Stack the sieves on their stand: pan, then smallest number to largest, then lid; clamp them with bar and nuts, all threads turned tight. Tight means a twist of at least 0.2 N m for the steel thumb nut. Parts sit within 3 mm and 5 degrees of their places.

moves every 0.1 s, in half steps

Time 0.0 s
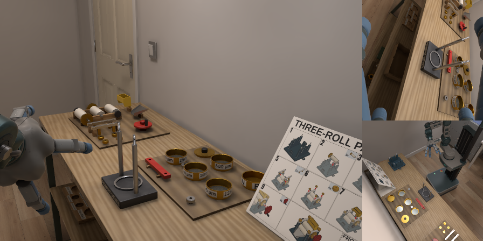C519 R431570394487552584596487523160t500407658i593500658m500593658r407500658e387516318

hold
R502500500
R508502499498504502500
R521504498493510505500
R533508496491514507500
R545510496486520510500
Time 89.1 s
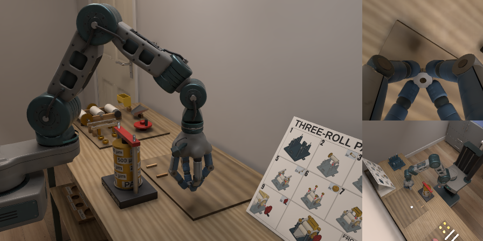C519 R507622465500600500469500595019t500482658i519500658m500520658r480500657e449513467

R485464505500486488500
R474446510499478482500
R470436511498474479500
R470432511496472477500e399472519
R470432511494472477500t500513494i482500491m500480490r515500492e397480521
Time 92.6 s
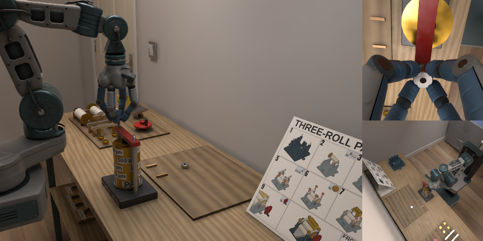C519 R451584498500600500401500516019t500482658i519500658m500520658r480500657e384507474

R500516500
Ri482501490m501479489r516501492
Rt500514493i480501489m501477488r518501491
Rt500515492i478501488m501475486r520501489
Ri478501487m501475486r521501488
Ri478501488m501475486r521501489
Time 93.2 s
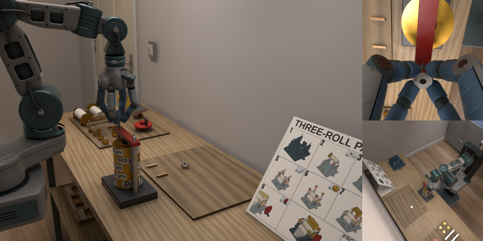C519 R451584498500600500401500516018t500483657i518500657m500520658r480500657e384507474

R500504500i478501488m501475486r521501489
R500496500
R500492500
R500488500
R500490500
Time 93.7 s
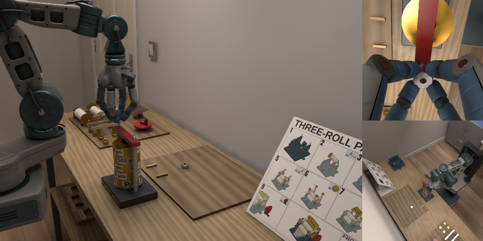C519 R451582498500600500401500516019t500482657i519500657m500520658r480500657e384507474

Ri477501488m501474486r521501489
Ri477501488m501474486r521501489
Ri477501488m501474486r521501489
Rt500512495i481501490m501479489r516501492
R500506498t500511495i484501491m501481490r514501493
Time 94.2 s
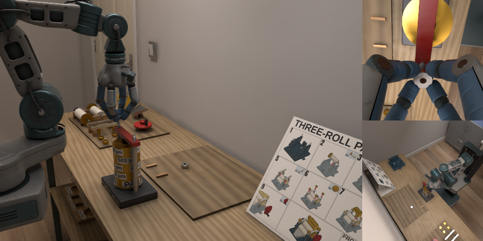C519 R451582498500600500401500516019t500482657i519500658m500520658r480500657e384507474

R500514498i484501491m501480490r514501493
R500516500i484501491m501481490r514501493
R500512500i483501492m501481490r515501493
R500510500t500512495i482501491m501479489r516501492
Rt500513494i480501490m501477488r518501491
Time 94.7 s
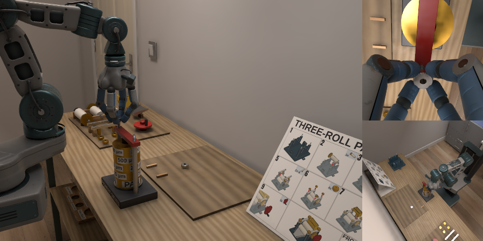C519 R451584498500600500401500516019t500482658i519500657m500520658r480500657e384507474

Rt500515493i478501488m501475486r520501489
Ri477501487m501474485r521501488
R500508500i477501488m501474486r521501489
R500502500i477501488m501474486r521501489
R500496500i477501488m501474486r521501489
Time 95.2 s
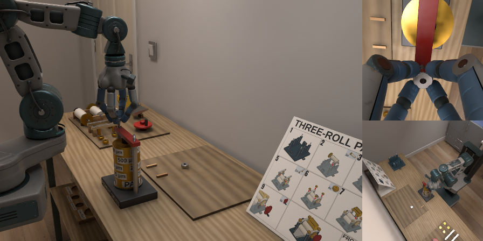C519 R451584498500600500401500516019t500482658i519500657m500520658r480500657e384507474

R500492500i477501488m501474486r521501489
R500486500t500513494i480502489m501478488r517502491
Rt500511495i484502491m501481490r514502493
Ri484502491m501481490r514502493
Ri484502491m501481490r514502493
